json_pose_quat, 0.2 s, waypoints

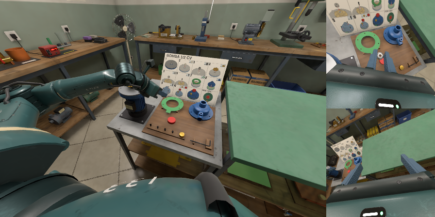R 214 -502 483, 86 4 -50, -3 -99 -14, 110. L 521 183 195, 62 -42 -66, -56 -83 0, 20. Base. Head 20 42. Camera 107 29 498, 69 26 -68, 35 -94 0
{"right": {"position": [0.214, -0.502, 0.483], "rotation": [0.054, -0.865, 0.051, -0.496], "gripper": 0.110}, "left": {"position": [0.521, 0.183, 0.195], "rotation": [0.121, 0.873, -0.264, 0.392], "gripper": 0.020}, "base": [0.000, 0.000, 0.000], "head": [0.355, 0.741]}

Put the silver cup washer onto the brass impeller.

{"left": {"position": [0.524, 0.232, 0.227], "rotation": [0.116, 0.876, -0.252, 0.394], "gripper": 0.000}, "head": [0.353, 0.741]}
